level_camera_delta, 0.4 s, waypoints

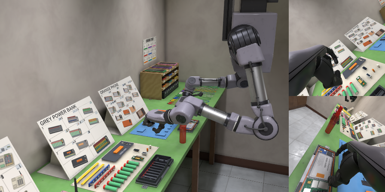R 236 706 1777, 0 100 -1, -62 -1 -78, 45, tips 15 5 123, 24 87 124, 5 44 74, -11 40 66, -27 38 59. L 15 555 1285, -39 87 31, 68 50 -54, 10, tips 16 -29 108, 22 -64 110, 5 -43 74, -11 -40 66, -27 -37 59. Base. Camera 758, -1 30 96, 100 2 0

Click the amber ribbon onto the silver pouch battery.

R473500512497538499477t500517485i499484486m500500500r500500499l500500500 L500500500500500500501t500501500i500500500m500500500r500500500l500499500 B500500500
